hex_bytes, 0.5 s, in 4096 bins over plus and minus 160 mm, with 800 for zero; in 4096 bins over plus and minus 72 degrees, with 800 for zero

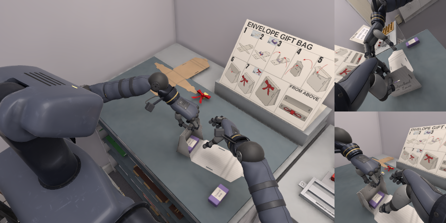R 101 704 551, -57 74 36, 34 -18 92, 83, tips 15 -4 125, 21 95 125, 4 93 125, -12 93 121, -28 95 107. L 32 739 603, 11 99 -5, -87 12 48, 0, tips 17 -37 106, 20 -50 107, 6 -45 63, -10 -43 56, -22 -41 51. Base. Camera 1652, -5 72 69, 100 7 0

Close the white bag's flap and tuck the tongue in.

61274A6E987677C43F94D8018EE8097FF6E88008007168008007167FF7FF70880E800800800800800800FFF800800800800800800800800800800800800800800800800800800
